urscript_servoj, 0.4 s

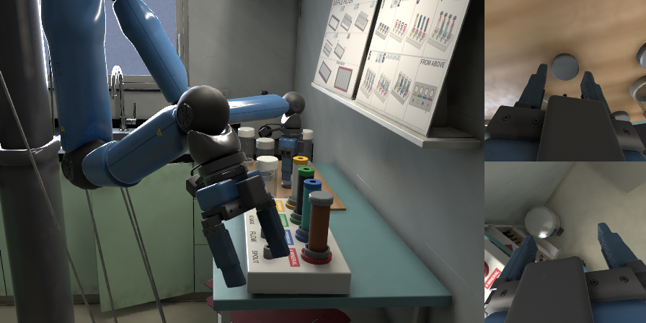R joints 42 -5 127 -1 -93 1, 376 -485 178, 34 -32 -88, -68 -73 0, 94. L joints 9 21 75 0 -96 -37, 561 290 52, 1 0 -100, -47 -88 0, 53. Torso joints 800. Base. Camera 310 -1028 486, 7 96 -28, 100 -7 2
servoj([0.7342, -0.0862, 2.2083, -0.0088, -1.6317, 0.0099]) # right
rq_move(0) # right
servoj([0.1532, 0.3693, 1.3054, 0.0010, -1.6695, -0.6395]) # left
rq_move(111) # left
set_torso([0.800])
set_base([0.000, 0.000, 0.0000])

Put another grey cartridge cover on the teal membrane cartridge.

servoj([0.1531, 0.3726, 1.2897, -0.0016, -1.6623, -0.6394]) # left
set_base([0.000, 0.000, 0.0001])
